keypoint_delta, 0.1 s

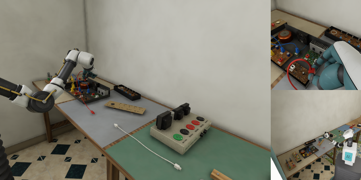R -324 297 983, -51 82 28, 48 0 88, 1, tips 16 36 124, 17 57 126, 7 45 63, -10 43 56, -22 42 51. Base. Camera 522, 2 35 94, 100 -5 0

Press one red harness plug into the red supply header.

R466531531504498512501498503t501512496i502486495r500500500l501499501 B500500500
